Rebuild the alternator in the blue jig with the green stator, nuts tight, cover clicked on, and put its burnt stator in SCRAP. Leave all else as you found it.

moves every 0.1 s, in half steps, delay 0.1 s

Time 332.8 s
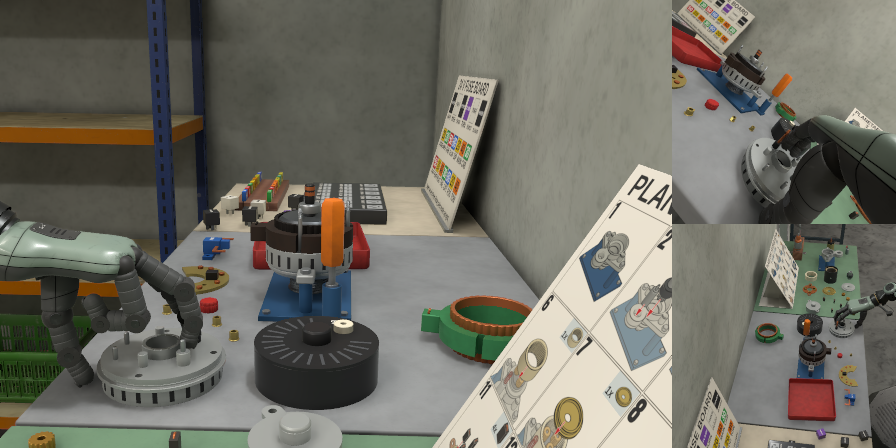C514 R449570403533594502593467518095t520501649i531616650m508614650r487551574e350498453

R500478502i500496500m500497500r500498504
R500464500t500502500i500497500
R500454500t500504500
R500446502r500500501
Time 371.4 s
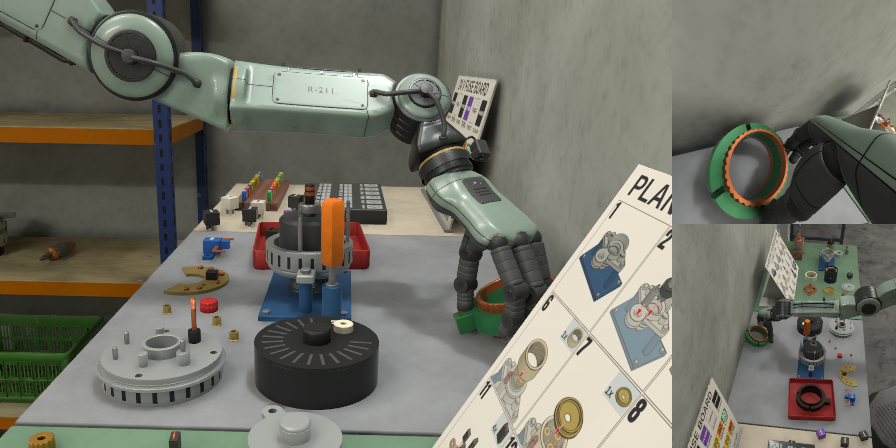C514 R549568429504600497553495415076t517506650i527602650m505600649r484602646e443498450

Ri500496500m500499500r500495500
Ri500497500r500496500
Rt502498501i500504501m500505501r500505501
Rt502488499i500517499m500519500r500518500
Rt502481498i500524498m500527499r500525499
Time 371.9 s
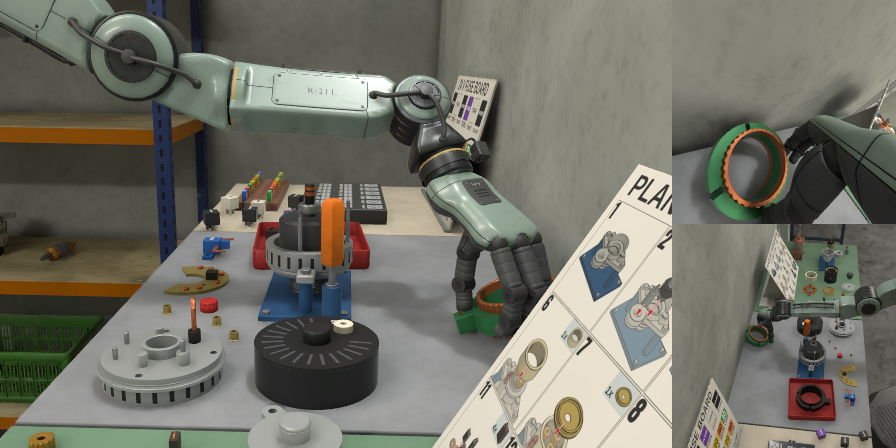C514 R549569428504600496553495415079t518504649i527602650m505601650r484599646e443498450

Rt502480497i500519497m500521498r500520497
Rt502483496i500510498r500514498
Rt502491497
Rt503498499
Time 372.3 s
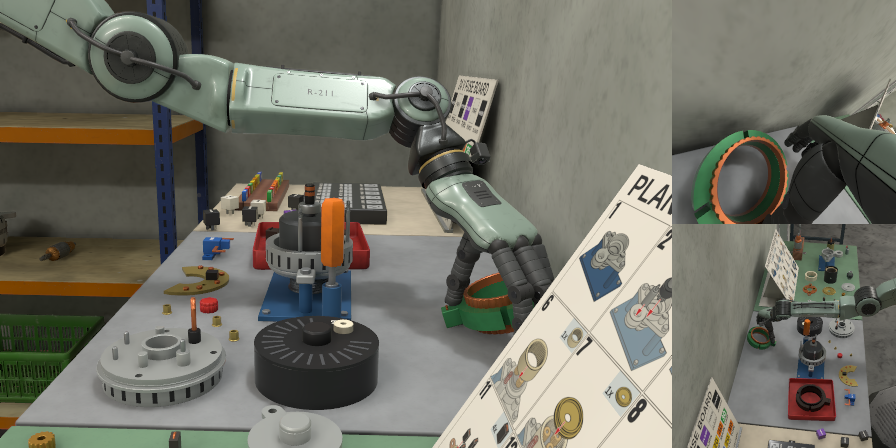C514 R549569428504600497553495415115t518480645i527627648m505628648r484626644e443499450

Rt502505503i500499501m500499501r500500501
Rt501512505i500495502m500495501r500495501
Rt501512504i500491502m500492501r500492501
Rt501510504i500490502m500490501r500490501
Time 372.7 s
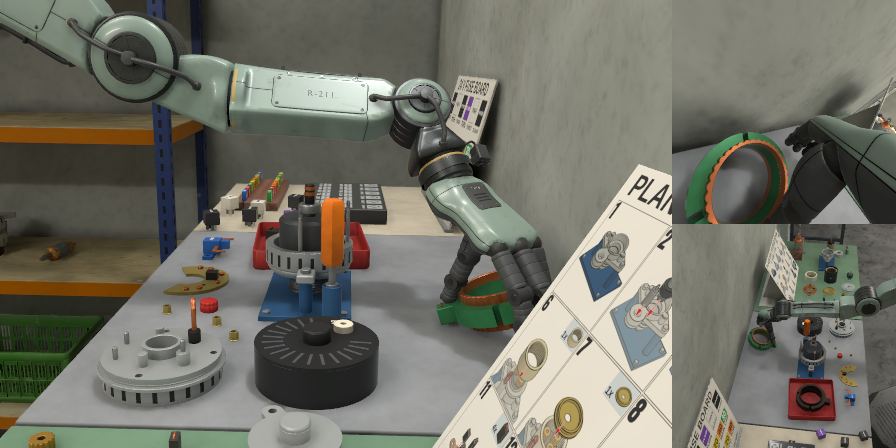C514 R549570428504600497553495415115t519475643i527627649m505627649r484627645e443499450

Ri500494500m500490500r500490500
Ri500495500m500494500r500495500
Ri500496500m500495500r500496500
Rt501515505i500499500m500499500r500495500
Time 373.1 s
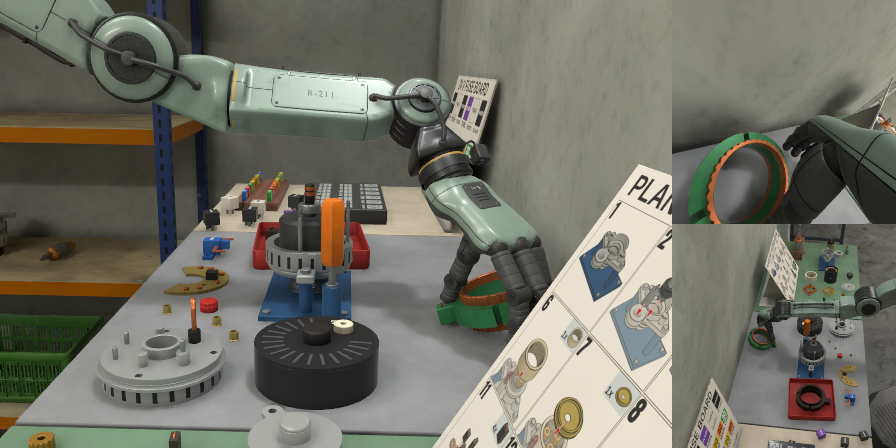C514 R549570428504600497553495415115t518476643i527616650m505615649r484615645e443499450

Rt501527508i500493502m500496501
Rt502542509i499485502m500492500
Rt502552508i499479501m500489500
Rt503548505
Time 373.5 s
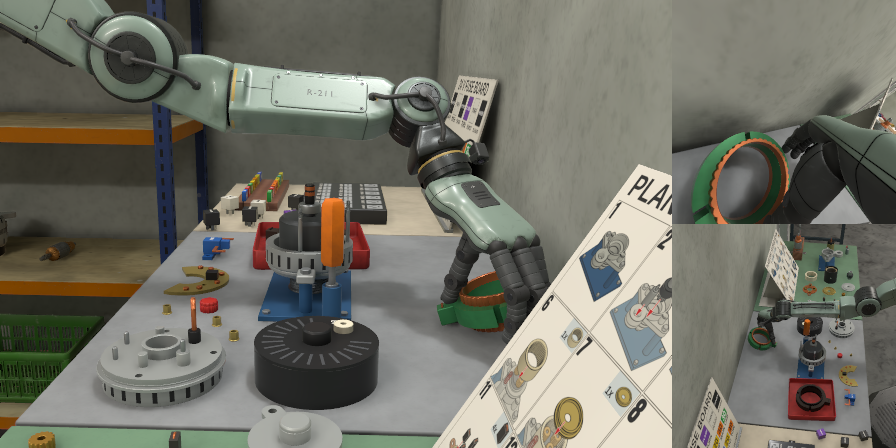C514 R548569429504600497553496415106t517483646i527607652m505609650r484611645e443499450

Rt504542500i500488498m500494499r500502500
Rt504527499i500488498m500494499r500493500
R491546494t505516500i500490499m500498500r500491500
Rt505508500i500493499r500491500
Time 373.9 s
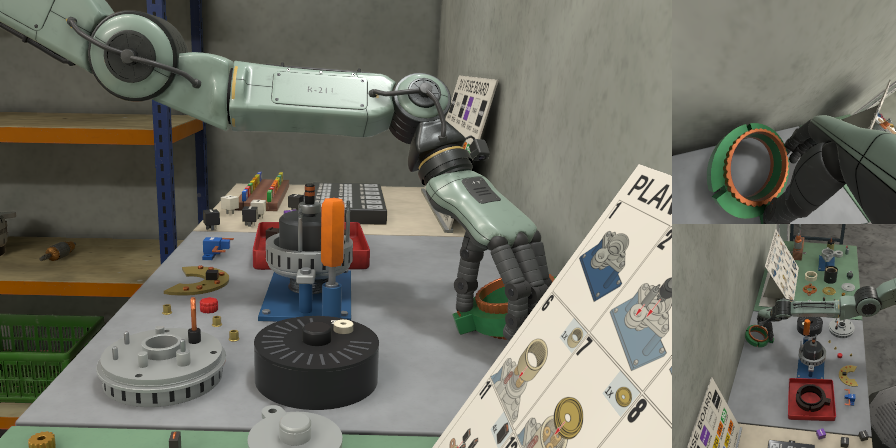C514 R549568429504600497553495415074t515508651i527603651m505599649r484610645e443498450

Rt504501500i500497500m500503501r500495500
Rt504497499i500499499m500504500
hold
Ri500499500m500499500r500499500
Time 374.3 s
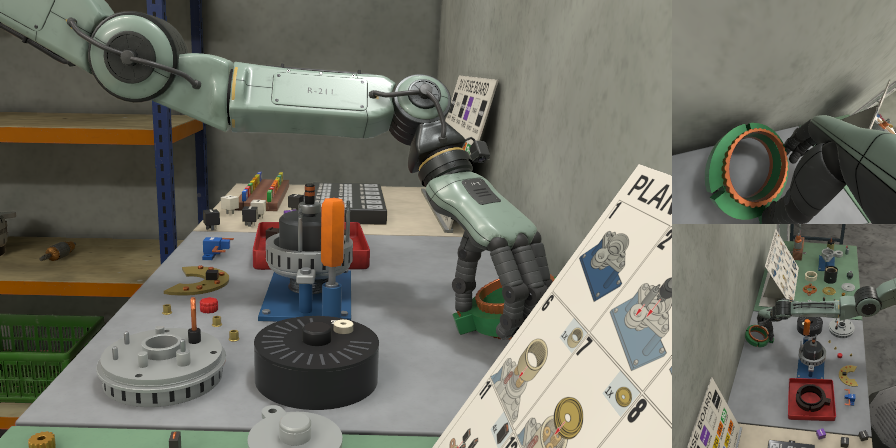C514 R549568428504600496553495415078t516504649i527602650m505601650r484600645e443499450

R492534498i500508500m500509500r500513500
R490524498t503500500
R492514498t502501500i500503500m500504500r500505500
R494506499t502497500i500503500m500502500r500501500
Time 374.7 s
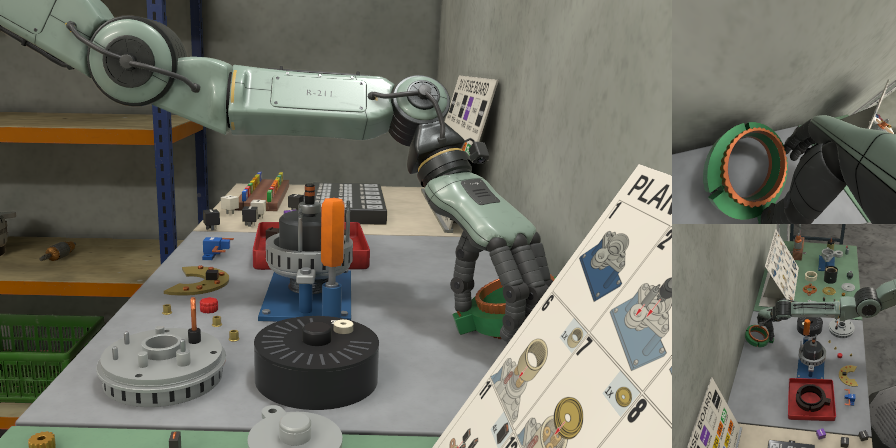C514 R548568428504600496553494415086t518504649i527608650m505609650r484610646e442500450

R496504499t502495500i500503500m500503500r500502500
Rt501494500m500503500r500503500
Rt500495500
Rt500496500
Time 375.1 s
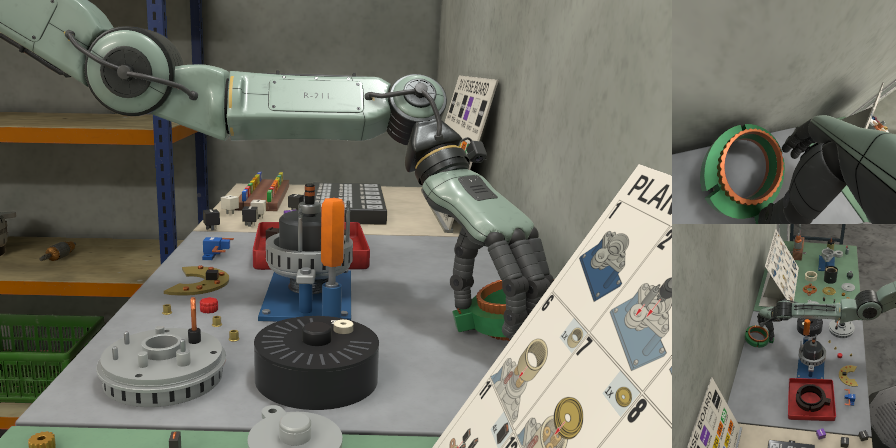C514 R548567428505600493553492415091t520502649i527612650m505612650r484613646e440502451

R502502500500500500500t500497500
Rt500497500
hold
Rt499498500
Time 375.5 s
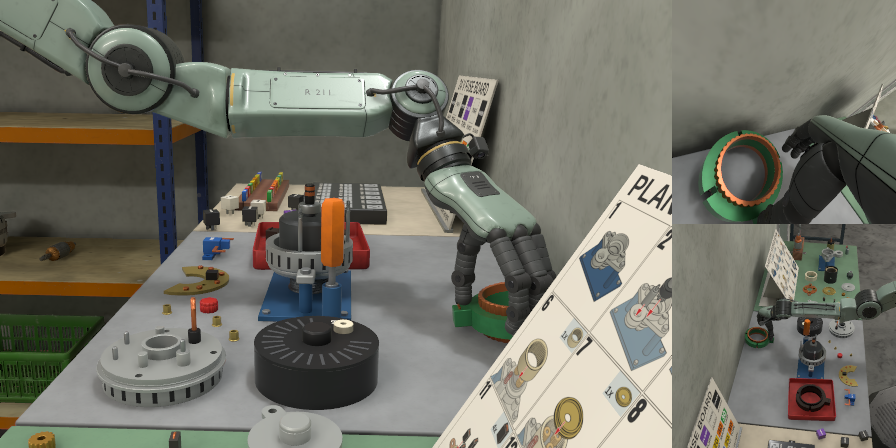C514 R549566428505600494553493415094t521499649i527612650m505612650r484613646e441501451

hold
Rt499500500
Rt499501500
Rt499502500
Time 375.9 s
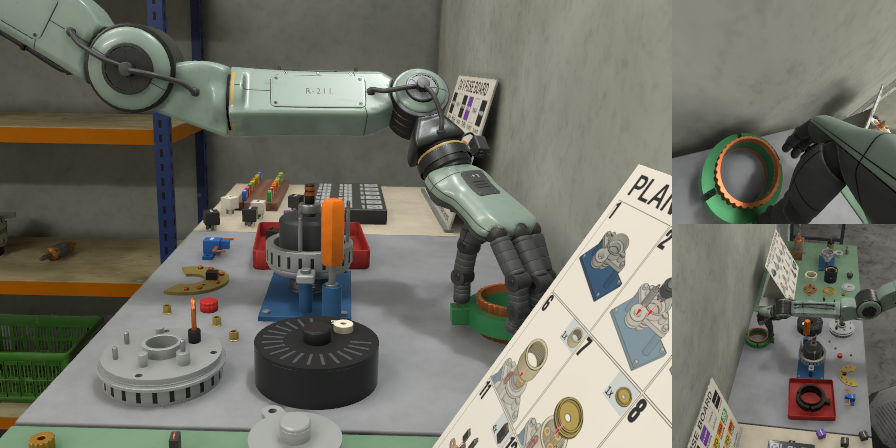C514 R548566428505600495553493415096t520497649i527612650m505612650r484613646e441501451

hold
Rt499503500
Rt500503500
Rt500504500
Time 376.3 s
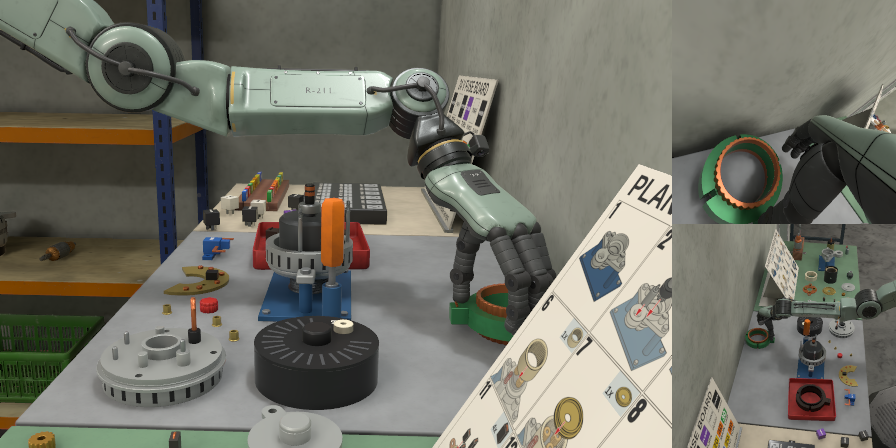C514 R548566428505600495553493415095t519498648i527612650m505612650r484613646e441501451

R494516499494500499500t501504500
Rt501504500
R494514497
R496508497t501505501
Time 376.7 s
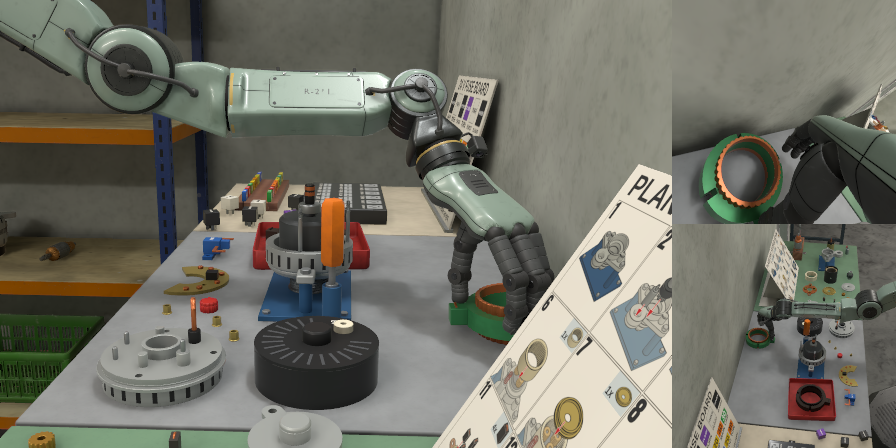C514 R548566429504600494553493415094t519499648i527612650m505612650r484613646e441502451

R496506497
R498504498
R498502498
R498498498
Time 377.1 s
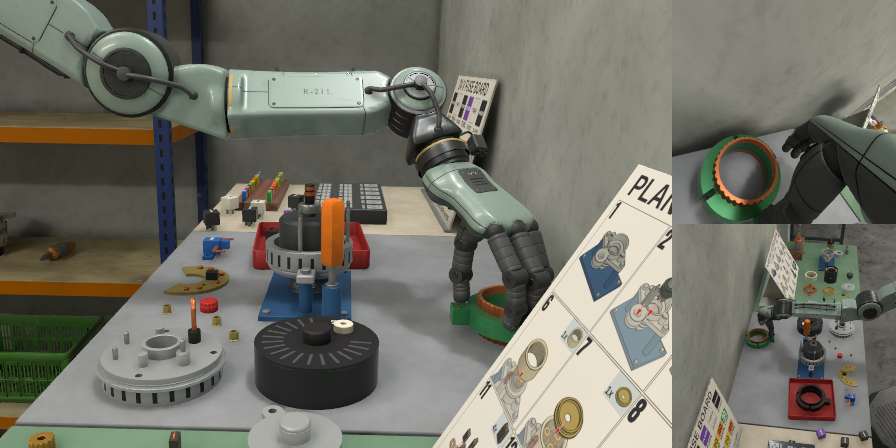C514 R548565428504600493552492415092t520501649i527612650m505612650r484613646e440503451

R498496500
R500492500498498500500t500499500
R500488500498494500500t500498500
R500484500500488500500t500496500i500502500m500502500r500502500
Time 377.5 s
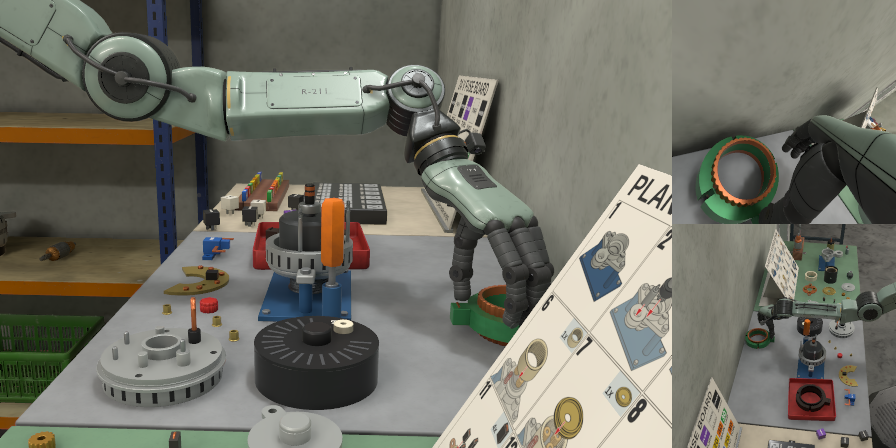C514 R548564428505600492554491416091t520502649i527612650m505612650r484613646e439504451

R500478500500480500500t500493500i500506500m500506500r500505500
R507470503500472500500t500491500i500509500m500509500r500508500
R520464514500466500500t500490499m500510500r500509500
R534460523500466498500t500490498i500509498m500510499r500510499
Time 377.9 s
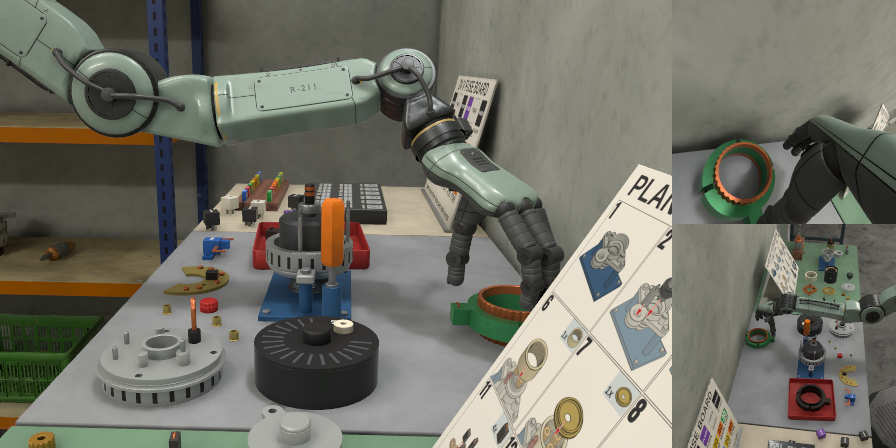C514 R549558429506600493567491427108t520493649i527620650m505620650r484620646e436508450

R541462528500470498500t500489496i500510496m500510497r500511497
R538466526500474500500t500489494i500511494m500510495r500511495
R527476519500482500500t500492495i500508495m500508495r500508495
R516486511500490498500i500506496
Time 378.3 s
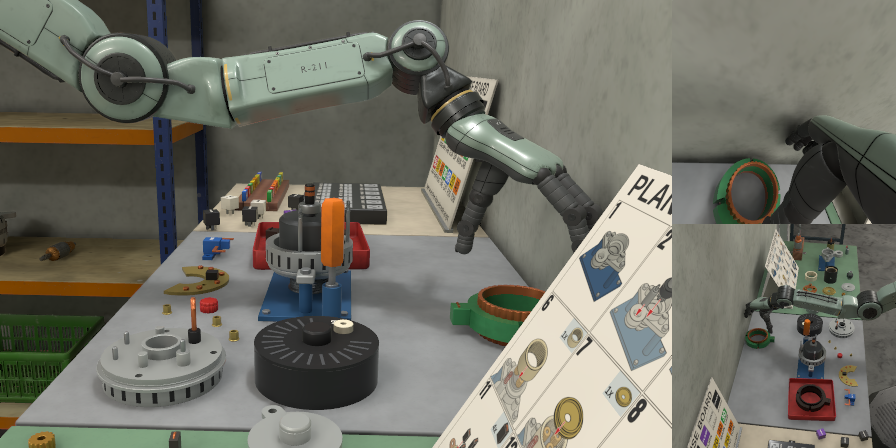C514 R557551434507600494582491443115t520480644i525628646m505633646r484634642e439504449

Ri503510496
Ri504512496m501504499
Ri505514495
R509492504500496498500i506515494m502505499
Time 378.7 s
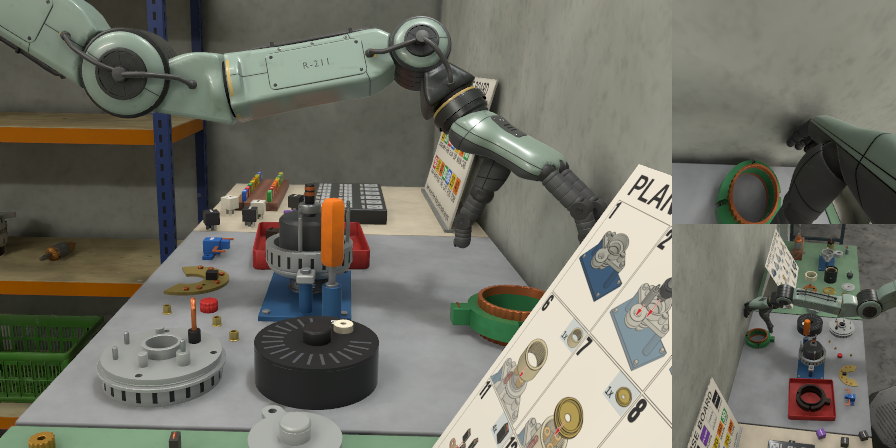C514 R557550435507600495582491444115t519477642i523627646m504633645r484636640e440503449

Ri507516494
Ri507517493m503504499
Ri508519492m503504498
Ri509519492
Ri510520491
Ri510521490m502504499
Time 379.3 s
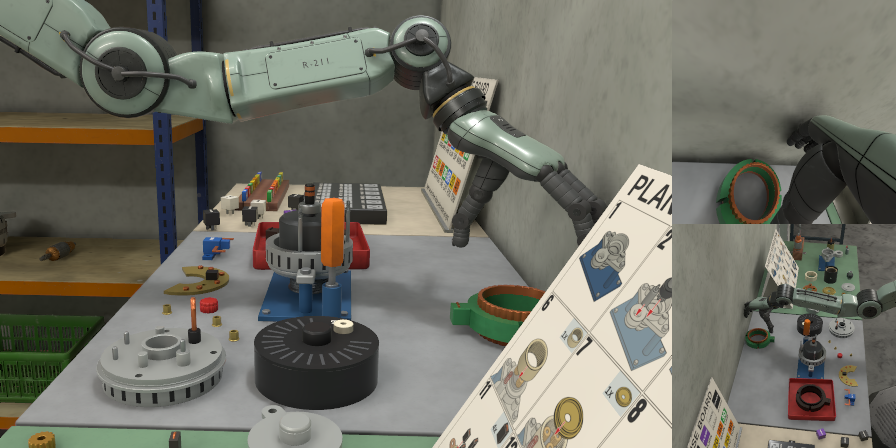C514 R556550435506600495582492443115t519477642i525629645m505636644r484636640e440503449

R511490504t500502501i505510497m501499501r500498501
R501486504t500505502i503505499m500499500
R495476505499498496500t500511504i502500501m500496501
R489470506498508498500t500517505i502495502m499495501
R489464506498520500500t500496499i501503499m499499501
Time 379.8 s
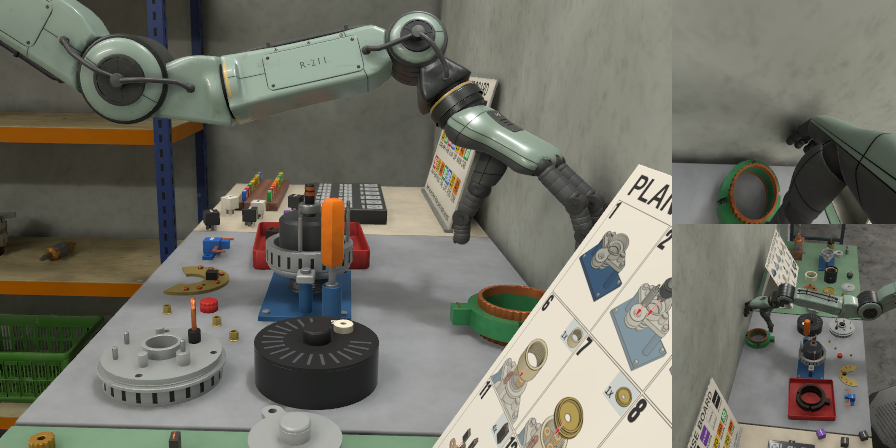C514 R556548435508600495582491444115t520483644i526630645m506634644r484634640e439505449

R494460509500530500500
R500456508500534500500m500502500
R502458509500534502500
R502464509500530502500
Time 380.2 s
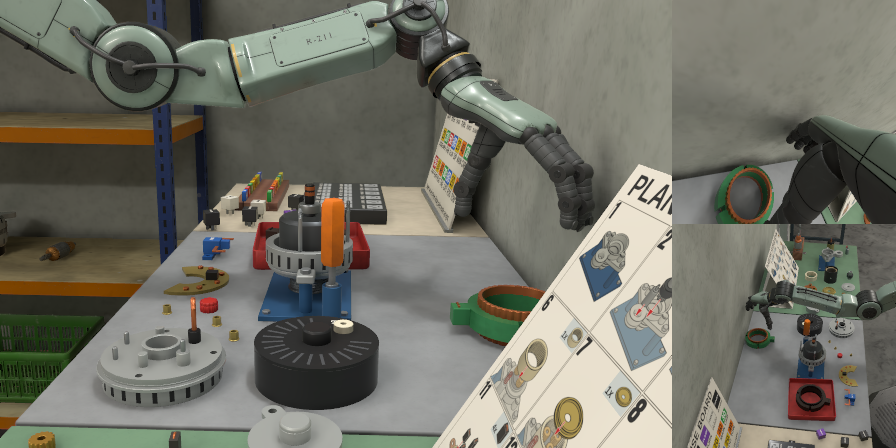C514 R555539437507600494569490428115t520480643i527633645m505633645r484634640e442500453

R501472506498522500500
R499484504498512500500
hold
R500498498
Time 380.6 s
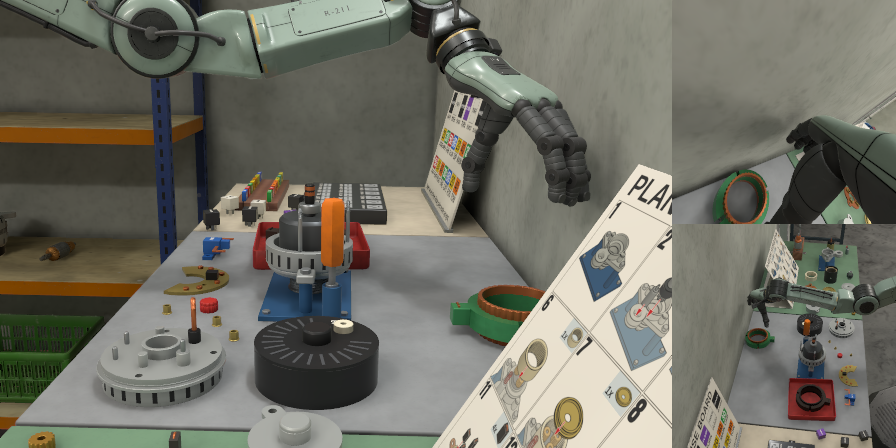C514 R555533438506600492556490417115t520479643i527633645m505634645r484634640e446491456

hold
hold
R500502502
R500512502e502508500
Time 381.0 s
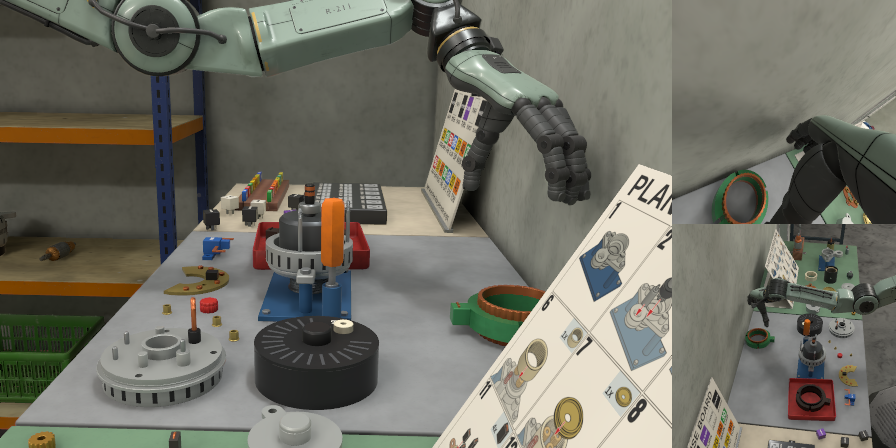C514 R555533438506600492555490417115t520479643i527633645m505634645r484634640e446491456

R500526500e502524500
R500540498e500536500
R500546500e500538500
R500540500e500536500
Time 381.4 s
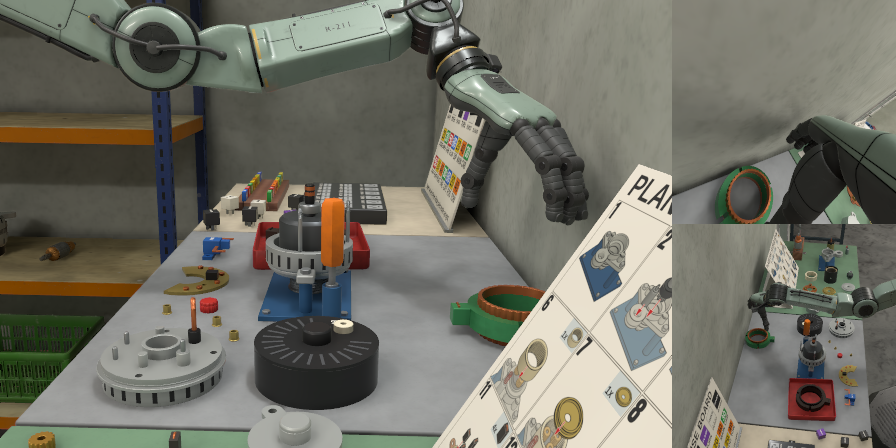C514 R555540438505600492556490417115t520479643i527633645m505634645r484634640e446495456

R500534500e502536500
R500534500e502538500
R500540500e500540500
R500540500e500538500
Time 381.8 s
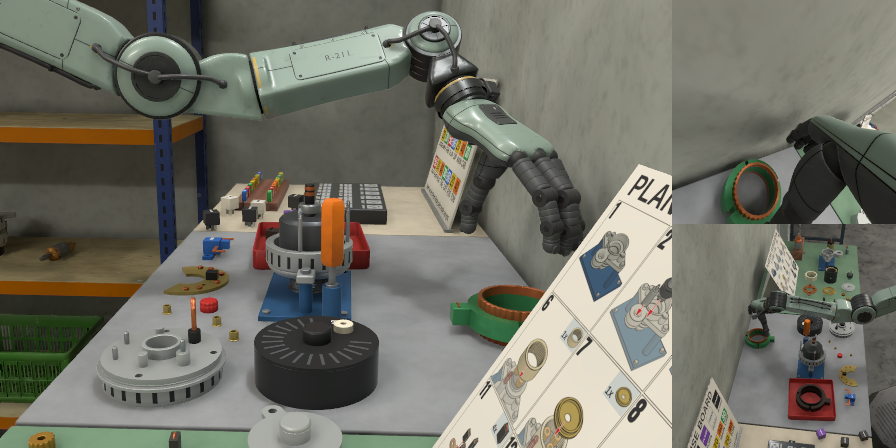C514 R555549438506600492556490417115t520479643i527633645m505634645r484634640e446504456

R498534500e500536500
R498530500e502534500
R500532500e502534500
R500536500e502536500
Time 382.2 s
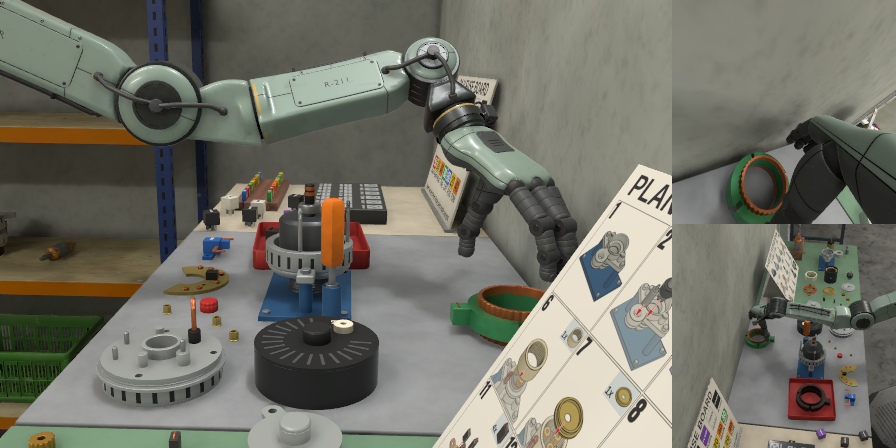C514 R555556438506600492556490417115t520479643i527633645m505634645r484634640e446512456

R500532500e502536500
R500518500e502528500
Re504514501
hold
